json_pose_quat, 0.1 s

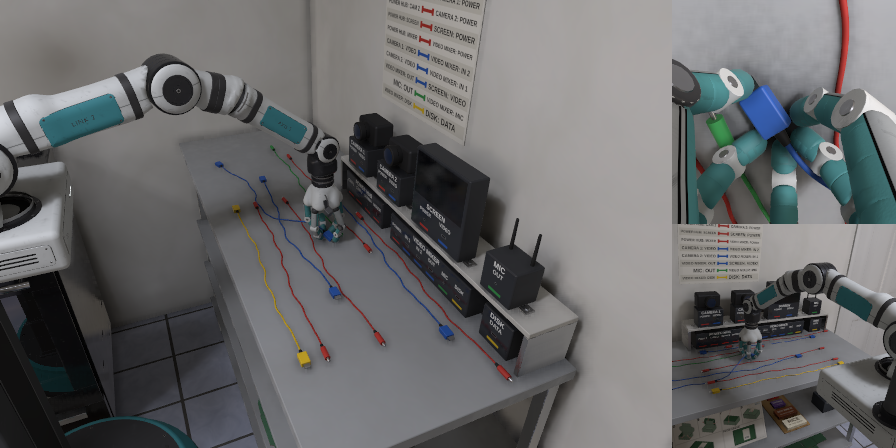R 746 121 17, 0 -1 -100, -37 93 -1, 31, tips 0 -44 147, 20 -6 146, 8 10 148, -7 10 148, -20 -6 146. Base. Camera 324 -932 755, 34 78 -53, 92 -40 0
{"arm": {"position": [0.746, 0.121, 0.017], "rotation": [0.001, -0.189, 0.982, -0.007], "gripper": 0.031, "thumb": [0.000, -0.044, 0.147], "index": [0.020, -0.006, 0.146], "middle": [0.008, 0.010, 0.148], "ring": [-0.007, 0.010, 0.148], "little": [-0.020, -0.006, 0.146]}, "base": [0.000, 0.000, 0.000]}

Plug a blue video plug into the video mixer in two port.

{"arm": {"position": [0.745, 0.121, 0.016], "rotation": [0.000, -0.189, 0.982, -0.005], "gripper": 0.021, "index": [0.019, -0.006, 0.146], "middle": [0.004, 0.005, 0.147], "ring": [-0.004, 0.005, 0.147], "little": [-0.019, -0.006, 0.146]}}
